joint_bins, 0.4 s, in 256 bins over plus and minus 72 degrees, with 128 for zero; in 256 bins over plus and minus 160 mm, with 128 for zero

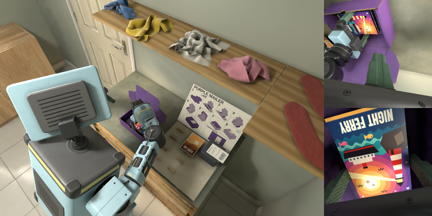R joints 112 -11 -108 61 98 -74 -19, 501 108 872, 0 0 -100, -100 0 0, 104. L joints 66 76 -31 131 89 -68 24, 439 275 1048, 42 -45 -79, 49 85 -22, 0. Torso joints 440. Base. Camera 27 -499 2015, 47 40 -79, 65 -76 1

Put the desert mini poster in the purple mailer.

132 128 127 130 132 128 133 242 128 128 128 128 128 128 128 0 129 128 128 128
